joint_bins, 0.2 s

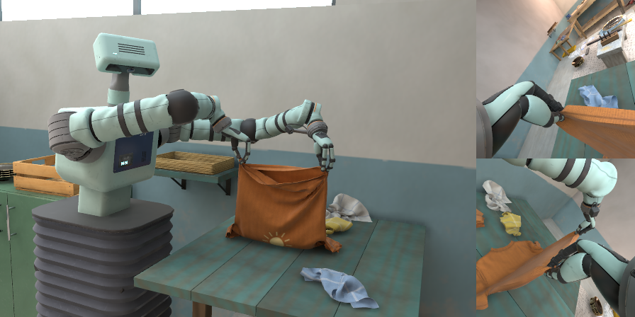R joints 116 9 -73 94 101 -113 137, 383 192 1084, 8 2 -100, 98 18 9, 0, tips 13 36 104, 19 46 105, 3 38 105. L joints 78 54 -44 72 110 -74 6, 654 192 1085, 12 -12 -99, -70 69 -17, 0, tips 10 -33 104, 18 -39 105, 3 -41 105. Torso joints 248. Base. Camera 947 -1110 1324, -40 90 -16, 91 41 3

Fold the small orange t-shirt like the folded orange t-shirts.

120 137 122 145 125 131 134 0 128 128 128 128 128 128 128 128 128 124 123 122 137 111 140 141 0 128 128 128 128 128 128 128 128 128 128 128 128 128
